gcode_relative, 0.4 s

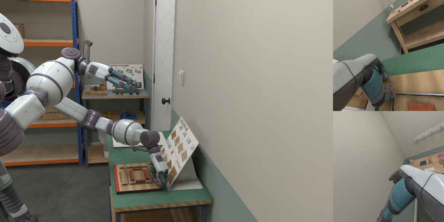R 701 -213 1435, 83 35 -43, 39 -92 2, 119, tips 21 -14 152, 30 130 154, 6 130 155. L 834 1 841, 1 -1 -100, -63 77 -1, 2, tips 24 -41 132, 27 -72 135, 9 -56 79. Base. Camera 887 -1532 1729, -2 95 -30, 100 3 3

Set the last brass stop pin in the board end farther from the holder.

T2 G91 G1 X0.4 Y-0.2 Z-4.0 A-0.1 B-0.1 C0.0 S0.0
